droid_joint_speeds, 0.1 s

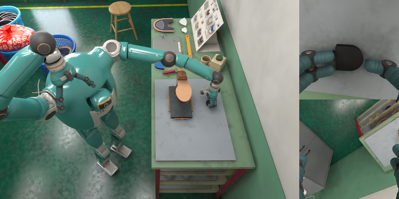R joints -13 147 85 86 -39 115 150, 256 -178 572, 20 1 -98, 0 100 1, 126, tips 0 -75 146, 12 74 147, -12 74 147. L joints 83 50 -103 24 -57 72 117, 590 481 25, 2 -1 -100, -65 76 -2, 41, tips 0 30 130, 12 -28 131, -12 -28 131. Torso joints 481. Base. Camera 771 -411 1225, -35 46 -81, 82 58 -2

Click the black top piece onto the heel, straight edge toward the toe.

[-0.02, 0.00, -0.01, 0.00, 0.00, -0.01, -0.01, 0.00, 0.000, 0.000, 0.000, 0.000, 0.000, 0.000, 0.000, 0.000, 0.000, -0.08, -0.10, 0.07, -0.18, -0.03, 0.02, -0.07, 0.68, 0.000, 0.000, 0.000, 0.000, 0.000, 0.000, 0.000, 0.000, 0.000, 0.002, 0.000, 0.000, 0.00]
